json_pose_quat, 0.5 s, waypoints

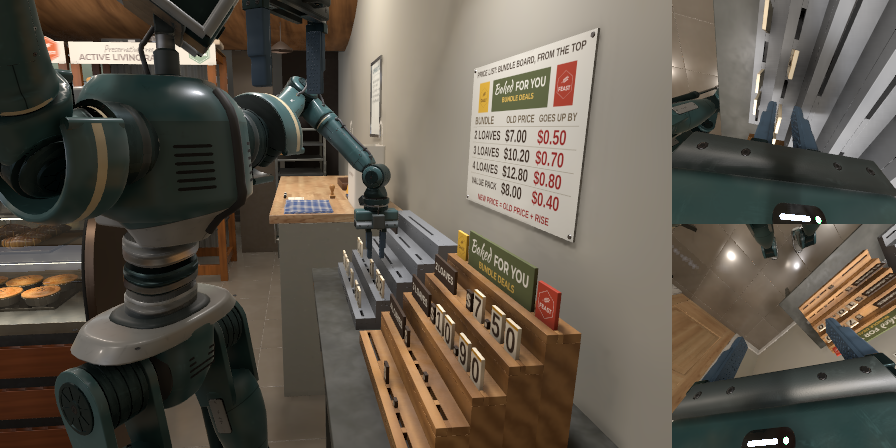R 301 -81 1343, 0 0 -100, 0 100 0, 110. L 195 523 958, 1 0 -100, 87 50 0, 22. Base. Camera 571 -542 1288, -41 89 -22, 91 42 0
{"right": {"position": [0.301, -0.081, 1.343], "rotation": [0.000, 0.000, -1.000, -0.001], "gripper": 0.110}, "left": {"position": [0.195, 0.523, 0.958], "rotation": [0.004, 0.499, 0.866, 0.000], "gripper": 0.022}, "base": [0.000, 0.000, 0.000]}

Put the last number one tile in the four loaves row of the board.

{"left": {"position": [0.168, 0.569, 0.946], "rotation": [0.003, 0.500, 0.866, 0.001]}}
